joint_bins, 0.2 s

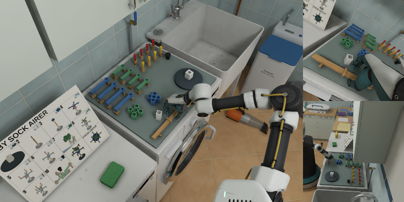R joints -14 114 114 83 -24 44, 516 -400 908, -1 17 -99, 100 0 -1, 34, tips 15 23 124, 24 71 125, 6 71 125, -10 40 66, -21 39 60. Torso joints 232. Base. Camera 161 206 1901, 38 -48 -79, -78 -62 0

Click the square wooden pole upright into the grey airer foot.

119 128 127 116 134 137 89 128 128 128 128 128 128 128 128 128 128 128 128 128 128 128 128 128 128 128
